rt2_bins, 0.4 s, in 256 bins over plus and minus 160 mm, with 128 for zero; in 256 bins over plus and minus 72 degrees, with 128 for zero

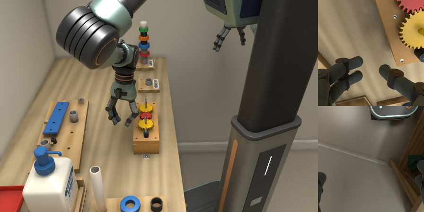R 395 -212 188, 0 0 -100, 0 100 0, 126, tips 0 -75 146, 12 74 147, -12 74 147. L 138 395 118, -11 15 -98, -72 -69 -2, 23, tips 0 20 145, 12 -20 147, -12 -20 146. Base. Camera -624 593 751, 74 -33 -59, -40 -92 1

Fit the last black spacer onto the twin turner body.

0 128 128 128 128 128 128 0 128 128 128 128 128 128 128 128 128 138 147 121 126 127 99 209 128 128 128 128 128 128 128 128 128 128 128 128
